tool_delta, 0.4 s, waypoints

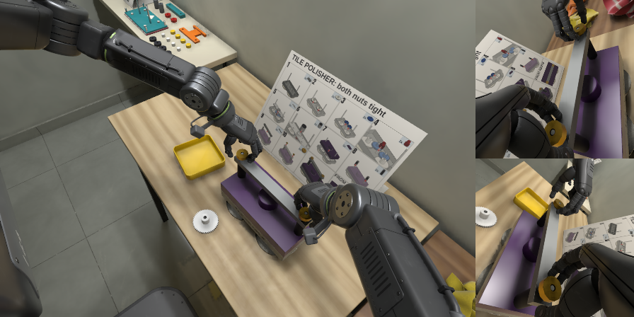R 150 555 285, 4 100 -1, -33 3 94, 36, tips 13 15 104, 20 64 106, 4 63 105, -8 34 50, -18 34 45. L 10 556 447, -6 100 -2, -99 -6 13, 37, tips 12 -15 104, 20 -64 106, 5 -64 105, -8 -34 51, -18 -34 46. Base. Camera 724, 0 79 62, 100 0 0

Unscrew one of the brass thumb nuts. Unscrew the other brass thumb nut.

R502503498496503605501t500499500i500499500m501500500r500500504l501498503 L494498496503498605501t500501500i499500500m500500500r500501503l501502503 B500500500
